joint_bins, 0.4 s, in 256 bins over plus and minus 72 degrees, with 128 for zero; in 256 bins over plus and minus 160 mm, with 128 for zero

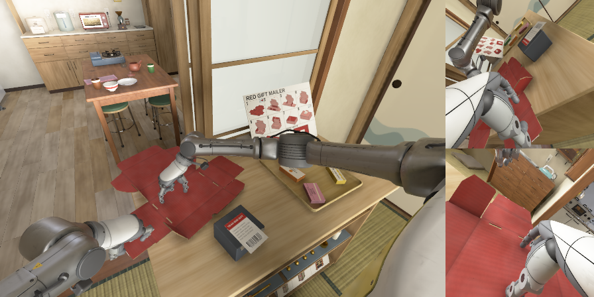R joints 63 13 -58 60 83 -58 -43, 690 94 18, 1 1 -100, 2 100 1, 55, tips 11 2 134, 16 98 136, 7 47 78, -11 43 69. L joints 42 82 -65 129 78 -32 -31, 517 275 97, 24 1 -97, -16 99 -3, 24, tips 15 -23 122, 17 -79 124, 6 -47 81, -11 -44 72. Torso joints 705. Base. Camera 130 242 667, 66 -44 -60, -54 -84 1

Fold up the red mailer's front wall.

128 128 128 128 128 128 128 137 128 127 127 128 128 128 128 128 128 128 128 128 141 105 127 123 120 101 169 59 128 128 128 128 128 128 128 128 128 128 128 128 128 128 128 128
